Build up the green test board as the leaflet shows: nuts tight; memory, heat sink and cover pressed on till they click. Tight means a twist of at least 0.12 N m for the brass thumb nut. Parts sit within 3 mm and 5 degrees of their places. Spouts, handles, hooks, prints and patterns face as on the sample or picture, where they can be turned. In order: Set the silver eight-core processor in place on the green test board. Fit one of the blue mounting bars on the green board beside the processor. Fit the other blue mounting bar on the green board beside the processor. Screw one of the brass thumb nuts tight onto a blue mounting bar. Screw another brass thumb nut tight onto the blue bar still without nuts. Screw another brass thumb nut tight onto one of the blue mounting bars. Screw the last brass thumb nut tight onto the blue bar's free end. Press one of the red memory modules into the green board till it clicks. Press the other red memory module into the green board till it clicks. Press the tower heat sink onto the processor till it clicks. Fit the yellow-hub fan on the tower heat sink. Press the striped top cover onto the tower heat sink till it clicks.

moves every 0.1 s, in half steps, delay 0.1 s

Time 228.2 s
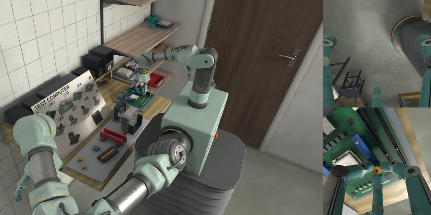C537 R498743606500600500600500495013t500484645i513507645m489508645e559658581 L436679371500600500510500599142t500582647i571459647m429459647e473642315

R503500501500646500500
R503500501500646500500
R503500501500646500500
R504500500500646500500
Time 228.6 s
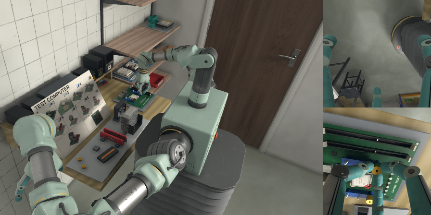C537 R498743606500600500556500417013t500485645i512508645m489509645e559658581 L436679371500600500510500599142t500582647i571459647m429459647e473642315

R504500500500648500500
R504500499500648500500
R504500499500648500500e492500501
R504498499500646500500 Le493504505
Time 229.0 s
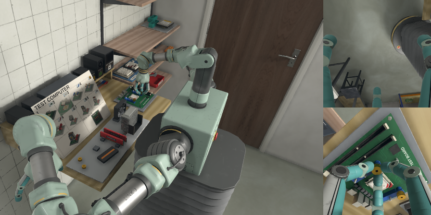C537 R498743606500600500487500401013t500485645i512509645m488509645e560660581 L436679371500600500510500599142t500582647i571459647m429459647e473642315

R504498499499646498500
R504500499499646498500m507494496
R504500500499646498500
R504500499500646500500
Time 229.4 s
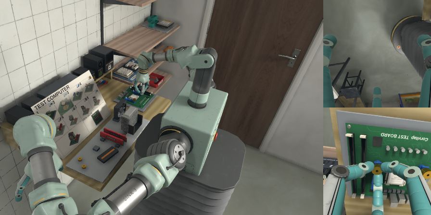C537 R498743606500600500413500450013t500485645i512509645m488509645e560660581 L436679371500600500510500599142t500582647i571459647m429459647e473643315

R504500499500648500500
R504500499500640500500
R504500499500602500500
hold
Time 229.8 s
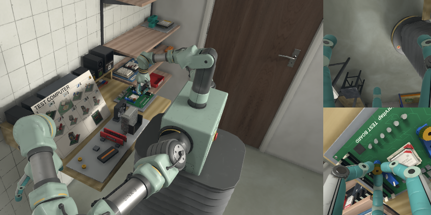C537 R498744606500600500404500528013t500486645i512509645m488509645e560662581 L436679371500600500510500599142t500582647i571459647m429459647e473643315

R504498499500522500500
hold
hold
hold
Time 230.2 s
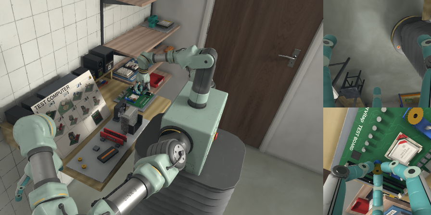C537 R498744606500600500410500543014t500486645i512509645m489509645e561662581 L436679371500600500510500599142t500582647i571459647m429459647e473643315

Rt500503499i496497498m504497498
Rt500499500i499500500m501500500
Rt500498500i501501500m499501500
Rt500497500i502501500m497501500
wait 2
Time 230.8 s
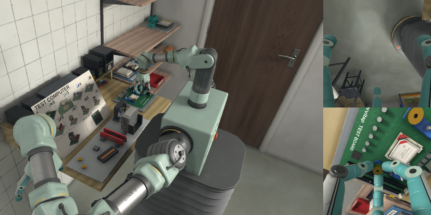C537 R498744606500600500410500543019t500483645i514511645m487511645e561662581 L436679371500600500510500599142t500582647i571459647m429459647e473643315

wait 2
R500498500500496500500
R500498500500486500500
R502496499500450500500
R502494499500408500500m499500500
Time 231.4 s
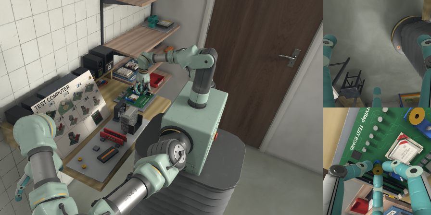C537 R498744606500600500409500541020t500482645i515511645m486511645e560662581 L436679371500600500510500599142t500582647i571459647m429459647e473643315

R502492499500376500500e494490500
R502492499500362500500e489484500
R501492497500356500500t500499500i501500500
R501494497500356500500t500498501i502500501m498500501
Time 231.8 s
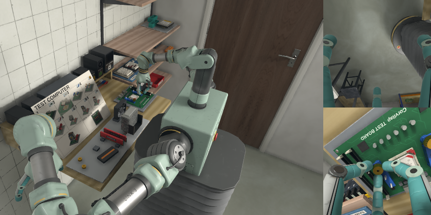C537 R498743607500600500404500474021t500482645i515511645m485511645e560660581 L436679371500600500510500599142t500582647i571459647m429459647e473643316

R501496497500354500500t500498501i503500501
R502498499500354500500t500498501m497500501
R500496500500354500500
R502498499500356500500
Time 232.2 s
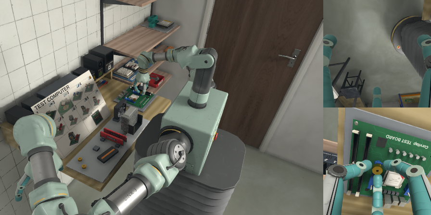C537 R498743606500600500453500412024t500480646i517511646m483511646e560659581 L436679371500600500510500599142t500582647i571459647m429459647e473643315

R502498499498356501500t500499500
R502498499498354501500
R502496499501354502500
R502496499501354502500i501500500e492490501
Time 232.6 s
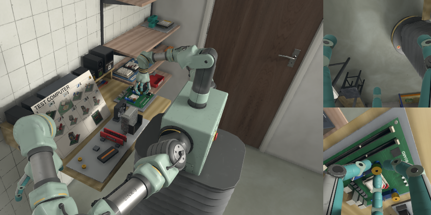C537 R498743607500600500522499402026t500479646i518511646m482511646e559659581 L436679371500600500510500599142t500582647i571459647m429459647e473643315

R501498497500356500500
R501500497500356500500
R502502499500354500500
R502502499500362500500
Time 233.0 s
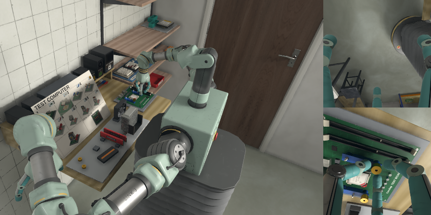C537 R498743606500600500586500449026t500479646i518511646m482511646e559657581 L436679371500600500510500599142t500582647i571459647m429459647e473642315

R502502499500400500500
R502500499500444500500
R502498499
hold
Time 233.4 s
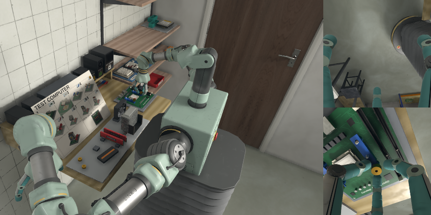C537 R498744607500600500599500510026t500479646i518511646m482511646e558657581 L436679371500600500510500599142t500582647i571459647m429459647e473642315

hold
hold
R501496497500504500500t500504500i496498500m504498500
R501496497500514500500
R501496497501552502500t500504500i496498500m504497500
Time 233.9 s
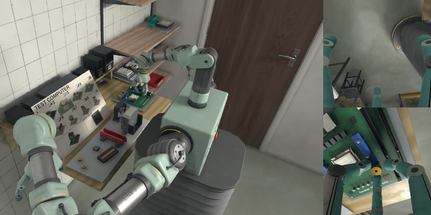C537 R498744607501600500599499511023t500481646i517510646m483510647e558657581 L436679371500600500510500599142t500582647i571459647m429459647e473642315

R501498497501592502500t500504500i496498500m504497500
R502498499500624500500t500504500i496498500m504497500
R502498499500638500500t500499500i496498500m505497500e494502500
R502498499500644500500t500502499i497498498m503498498
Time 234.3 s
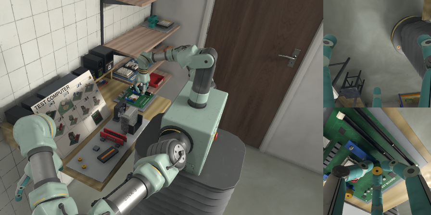C537 R498744606500600500592500462016t500484647i514508647m487508647e559658581 L436679371500600500510500599142t500582647i571459647m429459647e473643315

R502498499500646500500t500506497i493496496m507496495
R502498499500646500500t500510496i489495494m511493493
R502498499500646500500
R502498499500646500500t500508496m510493494
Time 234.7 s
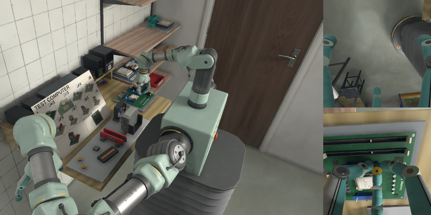C537 R498744606500600500536500407014t500485646i513507646m488508646e559659581 L436679371500600500510500599142t500582647i571459647m429459647e473643316

R502496499500646500500
R502496499500646500500
R502496499500646500500e496502500
R502496499500646500500
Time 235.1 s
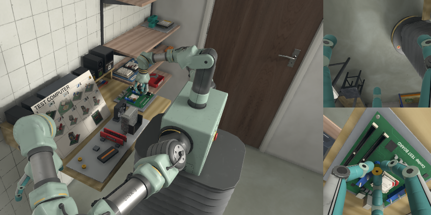C537 R498744606500600500465500406014t500485646i513507646m488508646e560660581 L436679371500600500510500599142t500582647i571459647m429459647e473643316

R502496499500646500500
R502496499500646500500
R504496499500646500500
R502496499500646500500
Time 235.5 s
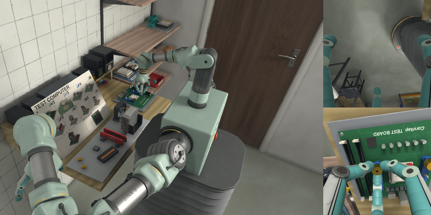C537 R498744606500600500404500471014t500485646i513507646m488508646e560661581 L436679371500600500510500599142t500582647i571459647m429459647e473643315

R502496499500638500500
R504496499500600500500
R504496499500556500500t500507497i489496494m510491494
hold
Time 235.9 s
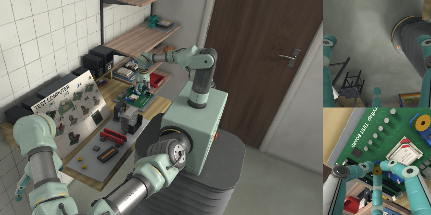C537 R498744606500600500406500535014t500485646i513507646m488508646e560662581 L436679371500600500510500599142t500582647i571459647m429459647e473643315

hold
hold
hold
R502496499500498500500t500503498i494498497m505496497
R502496499500486500500t500499500i500499500m501500500
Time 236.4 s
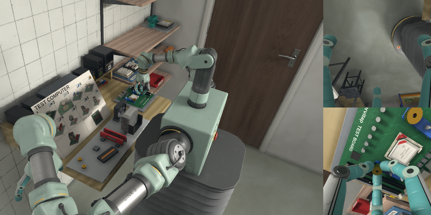C537 R498744606500600500410500544014t500485646i513507646m488508646e561662581 L436679371500600500510500599142t500582647i571459647m429459647e473643315

R502494499500448500500t500498500i501501500m499501500e489488500
R504494499500406500500t500498500i502501500m498501500
R501492497500374500500
R501492497500360500500
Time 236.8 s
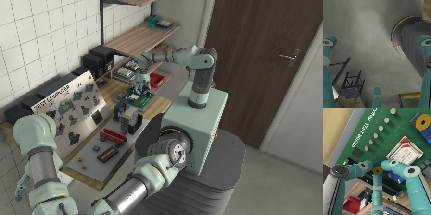C537 R498743607500600500401500513019t500483646i515509647m486509647e560660581 L436679371500600500510500599142t500582647i571459647m429459647e473642315

R501494497500356500500
R501496497500354500500
R501496497500354500500
R501496497500354500500
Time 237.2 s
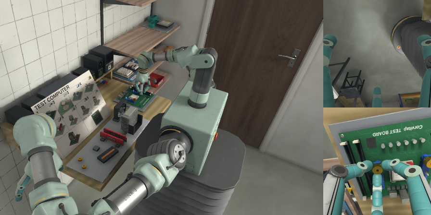C537 R498743606500600500416500446019t500482646i516508646m485509647e560660581 L436679371500600500510500599142t500582647i571459647m429459647e473642315

R502496499501354502500
R502498499501352502500
R502498499500352500500m499501500e489488500
R502498499500354500500
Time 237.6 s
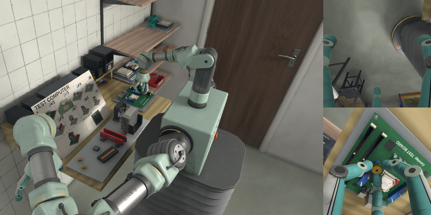C537 R498743606500600500492500400020t500482646i516508646m485509647e560659581 L436679371500600500510500599142t500582647i571459647m429459647e473642315

R502496499500354500500
R502496499500354500500t500499500i501501500m499500500
R502498499500354500500
R501498497500354500500
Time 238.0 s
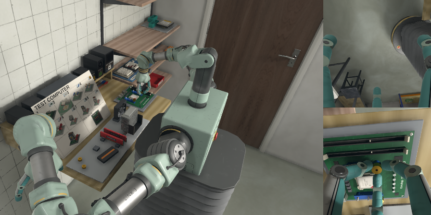C537 R498743606500600500560500420021t500482646i516509646m484510647e559657581 L436679371500600500510500599142t500582647i571459647m429459647e473642315

R501496497500354500500
R501496497500352500500
R502496499500352500500
R502498499498352501500
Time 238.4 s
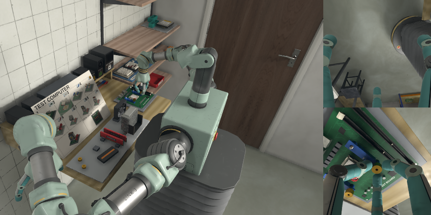C537 R498743606500600500600500500022t500481646i517509646m483510647e559657581 L436679371500600500510500599142t500582647i571459647m429459647e473642315

R502498499498354501500
R502498499498354501500e491492499 Le497498503
R502496499501354502500
R502496499501354502500
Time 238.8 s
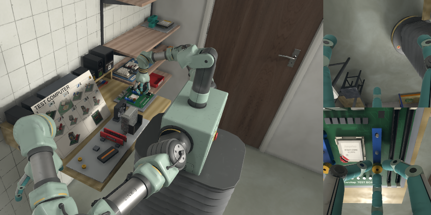C537 R498743606500600499568500573022t500481646i517509646m483510647e558656581 L436679371500600500510500599142t500582647i571459647m429459647e473642315

R502498499500354500500
R502500499500354500500
R502502499500354500500
R502502499500360500500
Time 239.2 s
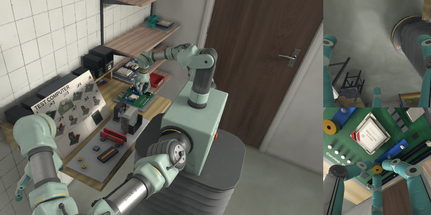C537 R498743606500600500503500600022t500481646i517509646m483510647e558655581 L436679371500600500510500599142t500582647i571459647m429459647e473642315

R502502499500398500500
hold
R501498497500478500500
hold
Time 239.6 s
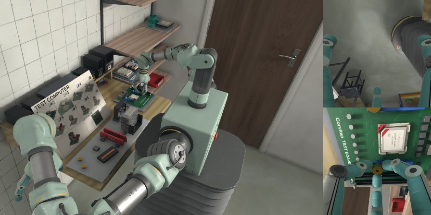C537 R498744606500600500443500582022t500481646i516509646m483510647e558656581 L436679371500600500510500599142t500582647i571459647m429459647e473642316

hold
hold
R502496499500504500500t500504501i496498501m505497500
R502496499500514500500
R502496499501552502500t500504500i496498500m505497500
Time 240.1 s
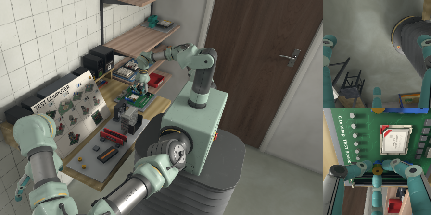C537 R498744606500600500442500581021t500482646i516509647m484509647e558656581 L436679371500600500510500599142t500582647i571459647m429459647e473642316

R502498499500594500500t500503499i498499499m501499499e495500498
R502498499500626500500t500504498i494497497m505497497
R502498499500640500500t500507497i490495495m509494495
R502498499500644500500i489497495m508494496
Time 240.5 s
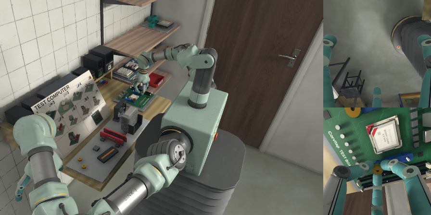C537 R498744606500600500489500599015t500485647i514506647m487508647e558656581 L436679371500600500510500599142t500582647i571459647m429459647e473642315

R502496499500646500500
R502496499500646500500i490499496m507493496
R504496499500646500500e496502501
R504496499500646500500i489500496m506492496
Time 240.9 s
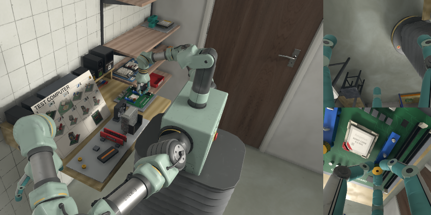C537 R498744606500600500565500576014t500486647i514505647m488509647e558657581 L436679371500600500510500599142t500582647i571459647m429459647e473642315

R502496499500646500500
R502498499500648500500i487502495m505491496
R502496499500482500500t500507497i486502495m505489495
R502496499
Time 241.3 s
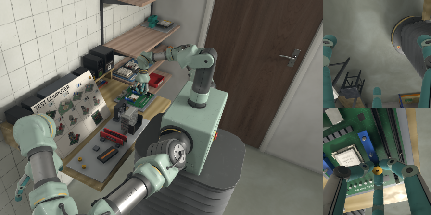C537 R498744606500600499599500515014t500485647i515505647m489510647e559657581 L436679371500600500510500599142t500582647i571459647m429459647e473642315

Rm504488495
hold
hold
R503496497500510500500t500509496i486498494m509490494
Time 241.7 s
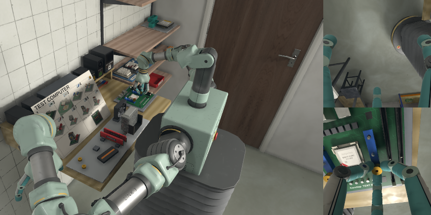C537 R498744607500600499591500542014t500485647i513507647m487507647e558657581 L436679371500600500510500599142t500582647i571459647m429459647e473642315

R503496497500526500500t500513493i482495490m514487490
R503496497500538500500i482494490m515487490
R503496497500542500500
R503496497500544500500
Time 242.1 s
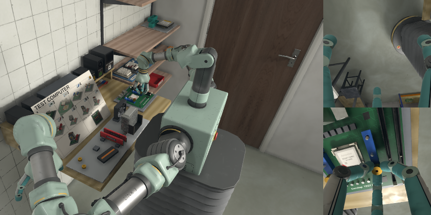C537 R498744606500600499595500530013t500486646i513507646m488508646e559657581 L436679371500600500510500599142t500582647i571459647m429459647e473642315

R501496497500544500500m512485491
R501496497500544500500
R502496499500542500500i480497490
R502496499500534500500
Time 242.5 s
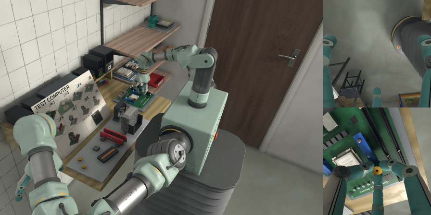C537 R498744606500600499600500506013t500485646i514505646m489509646e559658581 L436679371500600500510500599142t500582647i571459647m429459647e473642315

R502496499500526500500i479499490m510483491
R502496499500518500500
R502496499500516500500
R502498499500496500500
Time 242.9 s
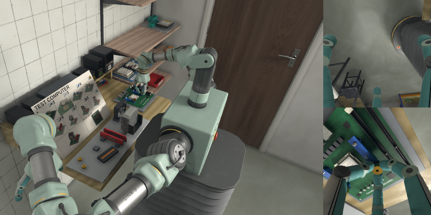C537 R498744606500600499600500493013t500486646i514505646m489508646e559658581 L436679371500600500510500599142t500582647i571459647m429459647e473642315

hold
Ri478500490m510483491
hold
hold
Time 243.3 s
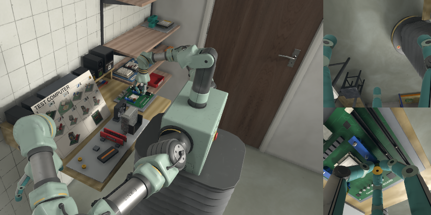C537 R498744606500600499600500495013t500486646i514505647m488507646e559658581 L436679371500600500510500599142t500582647i571459647m429459647e473642315

Rt500508496i486499494m508492495
Rt500501499i498500499m502499499
Rt500499500i501500500m500502500
Rt500497500i501501500m498501500
Rt500497500i502502500m497501500
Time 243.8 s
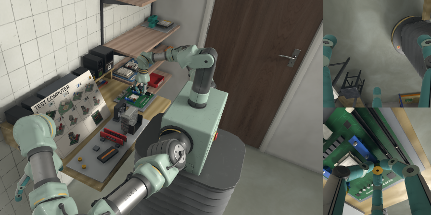C537 R498744606500600499600500495016t500484646i516505647m488509646e559658581 L436679371500600500510500599142t500582647i571459647m429459647e473642315

hold
Ri501502500m498501500
R501496497t500499500i500502500m498501500
hold
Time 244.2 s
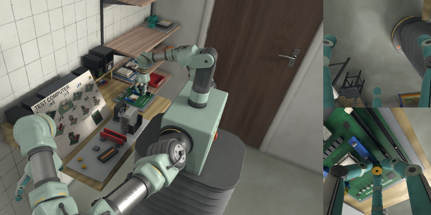C537 R498744606500600499600500495022t500481646i517508647m484510646e559658581 L436679371500600500510500599142t500582647i571459647m429459647e473642315

Ri500502500
Ri500501500m499500500
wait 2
R501476497t500497500i502502500m498501500
R498456490
R484442459500496500500m498501500
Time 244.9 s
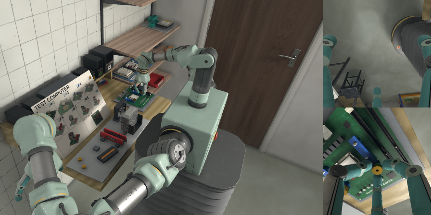C537 R498743606500600499600500495024t500480646i518509647m483510646e559658581 L436679371500600500510500599142t500582647i571459647m429459647e473642315

R467440425500492500500
R454440398500488500500
R450440386500486500500
R448440381500486500500
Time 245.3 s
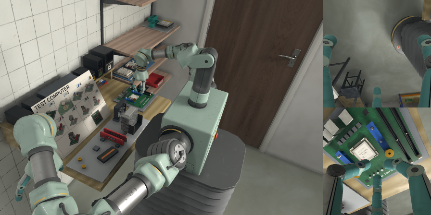C537 R494734597500600499600500498028t500478646i519511647m481511646e559654581 L436679371500600500510500599142t500582647i571459647m429459647e473642315

R448440381500486500500
R448444381500486500500
R447446379500484500500e435466487
R446456377500484500500
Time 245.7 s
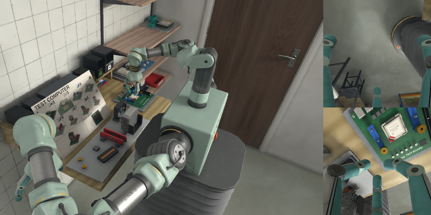C537 R484724575500600500600500507028t500478646i519511647m481511646e551648580 L436679371500600500510500599142t500582647i571459647m429459647e473642315

R445466375500484500500
R445478373500484500500
R444488372500484500500
R443496370498484501500
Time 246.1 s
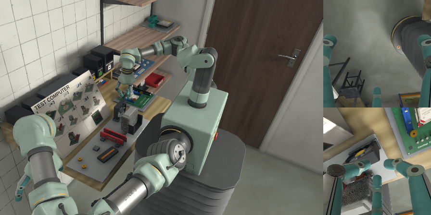C537 R474719555500600500599500516028t500478646i519511647m481511646e538644576 L436679371500600500510500599142t500582647i571459647m429459647e473642315

R443502370498484501500
R444508372498486501500
R445516373500486500500
R445522373500486500500
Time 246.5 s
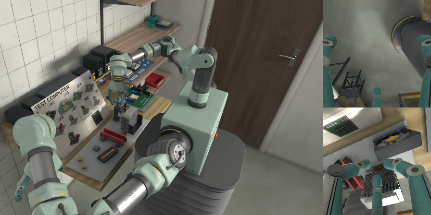C537 R466719536500600500597500524028t500478646i519511647m481511646e525645571 L436679371500600500510500599142t500582647i571459647m429459647e473642315

R445528373500484500500
R445530375498484501500
R445532375498484501500
R446532377499484503500
